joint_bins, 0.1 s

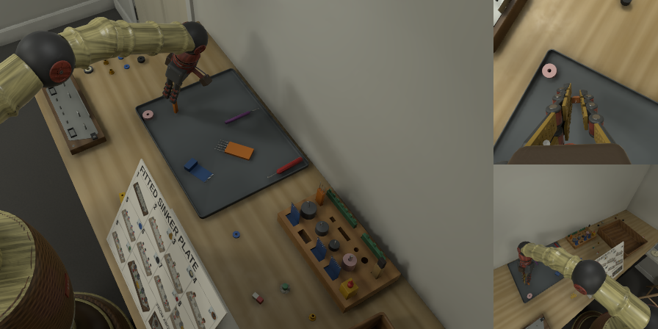R joints -34 38 33 50 23 66 -114, 569 490 87, -27 25 -93, 68 74 0, 13. Torso joints 187. Base. Camera 565 -600 1196, 12 57 -81, 98 -22 -1

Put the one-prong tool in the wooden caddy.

128 124 129 131 128 127 131 1 128 128 128 128
